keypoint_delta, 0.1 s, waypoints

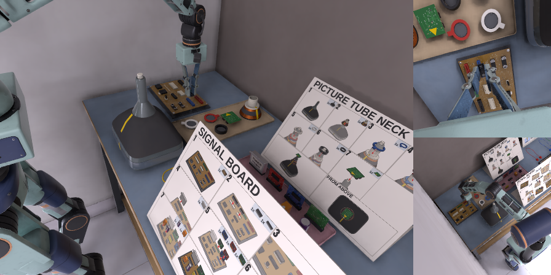R -30 534 919, 0 100 -1, -85 0 -52, 14. Base. Camera 624, 4 64 76, 100 -6 0

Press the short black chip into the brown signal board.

R472507555494500498506500504 B500500500
